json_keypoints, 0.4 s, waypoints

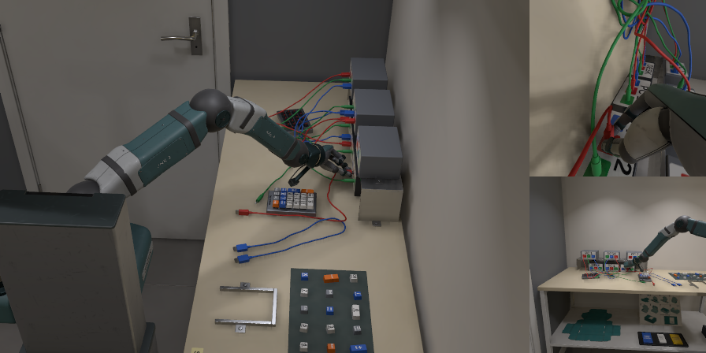R 583 -580 37, 1 -80 -60, 100 0 1, 2, tips 16 35 124, 16 58 126, 7 45 63. Base. Camera -987 -426 1184, 80 5 -60, 6 -100 0
{"arm": {"points": [581.8, -483.6, 108.5, 572.0, -579.7, 36.5, 593.9, -579.6, 36.7], "thumb": [15.7, 34.7, 124.4], "index": [15.8, 58.4, 126.0], "middle": [6.9, 44.6, 63.1]}, "base": [0.0, 0.0, 0.000]}

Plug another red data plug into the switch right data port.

{"arm": {"points": [580.1, -494.0, 108.0, 570.4, -590.0, 36.0, 590.4, -590.1, 36.2], "thumb": [20.7, 75.5, 102.5], "index": [24.8, 17.4, 101.0], "middle": [6.8, 44.7, 63.4]}}
